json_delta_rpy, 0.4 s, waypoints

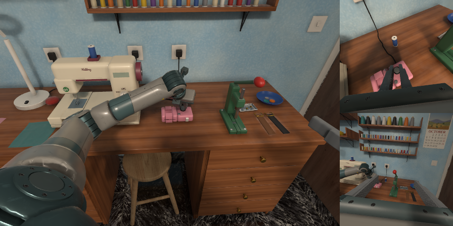R 583 -18 324, 61 79 -7, 79 -62 -5, 128. L 705 494 66, 57 26 -78, 41 -91 0, 19. Camera 120 59 573, 59 53 -61, 66 -75 0

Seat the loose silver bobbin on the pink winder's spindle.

{"right": {"position": {"x": 0.0, "y": 0.6, "z": 0.0}, "rotation": {"roll": 0.1, "pitch": -0.1, "yaw": 0.1}}, "left": {"position": {"x": 1.6, "y": 0.6, "z": -2.0}, "rotation": {"roll": -2.2, "pitch": 5.3, "yaw": -0.1}, "grip": 0.01}}
